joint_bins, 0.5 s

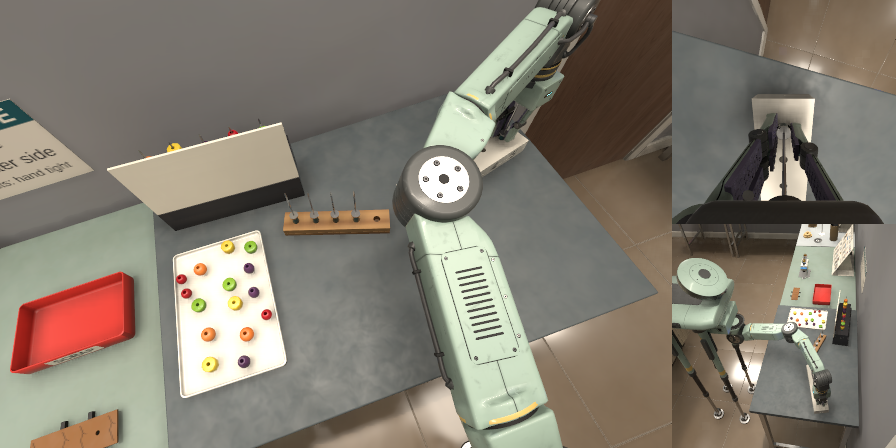R joints 1 104 90 62 -102 -96 13, 765 -343 920, 0 0 -100, -97 -23 0, 16. Torso joints 618. Base. Camera 382 125 1486, 48 -8 -88, -34 -94 -10

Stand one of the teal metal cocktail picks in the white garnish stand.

128 128 128 128 128 128 128 60 128 128 128 128
